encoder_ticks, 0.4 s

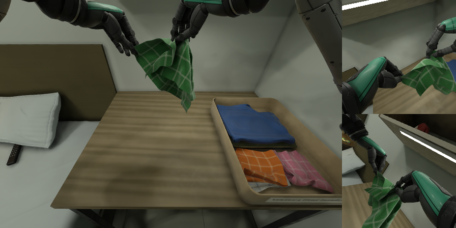R joints 84 36 -41 111 62 -71 30, 541 -25 1205, 36 36 -86, 72 49 50, 0, tips 19 52 120, 24 62 127, 4 47 122, -12 49 122, -27 50 109. L joints 87 50 -46 108 73 -71 47, 556 103 1179, 17 -45 -88, -94 18 -28, 0, tips 12 -47 123, 22 -52 126, 4 -52 126, -13 -47 122, -27 -49 109. Torso joints 225. Base. Head 0 32. Camera 154 0 1284, 76 0 -65, 0 -100 0
3004,2462,1580,3312,2754,1242,2387,0,19,52,120,24,62,127,4,47,122,-12,49,122,-27,50,109,3041,2611,1521,3276,2883,1240,2586,0,12,-47,123,22,-52,126,4,-52,126,-13,-47,122,-27,-49,109,225,0,0,2048,2048,2413

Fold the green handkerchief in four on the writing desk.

3006,2462,1580,3312,2754,1241,2387,0,20,74,106,20,35,116,4,45,120,-12,49,122,-27,50,109,3143,2586,1461,3280,2802,1157,2563,0,20,-79,103,19,-29,115,5,-41,120,-13,-47,122,-27,-49,109,224,0,0,2048,2048,2413
